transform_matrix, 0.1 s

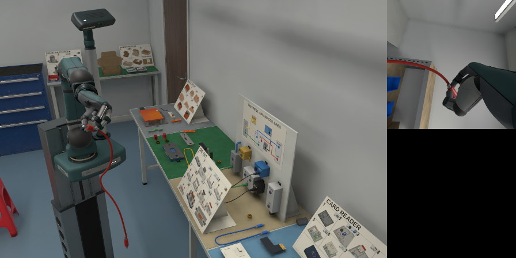R 658 -213 1655, 53 -69 -50, 85 41 33, 3, tips 18 34 106, 18 58 107, 7 46 62. Base. Camera 1445 -572 2063, -65 62 -44, 69 73 0
matrix: 0.019 0.850 0.527 0.658 0.599 0.412 -0.686 -0.213 -0.800 0.329 -0.501 1.655; gripper: 0.003; thumb: 0.018 0.034 0.106; index: 0.018 0.058 0.107; middle: 0.007 0.046 0.062
base: 0.000 0.000 0.000

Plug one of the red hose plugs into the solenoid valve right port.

matrix: 0.019 0.851 0.524 0.659 0.600 0.409 -0.687 -0.213 -0.799 0.328 -0.503 1.655; gripper: 0.000; thumb: 0.020 0.045 0.101; index: 0.020 0.048 0.101
base: 0.046 0.001 0.059
